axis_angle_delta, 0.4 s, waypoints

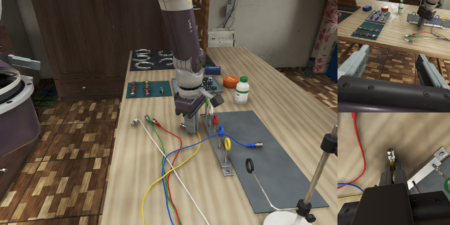R 526 -214 16, 13 -1 -99, 99 6 13, 8. L 302 211 175, 73 -60 -32, -66 -74 -11, 94. Camera 1 -507 423, 70 51 -51, 58 -81 -1

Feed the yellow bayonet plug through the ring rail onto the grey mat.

right position: -0.4 -0.1 5.3; rotation: 0.12 -0.57 -0.81 15.7; gripper: 0.0
left position: 0.0 0.0 0.0; rotation: 0.48 -0.88 -0.04 0.1
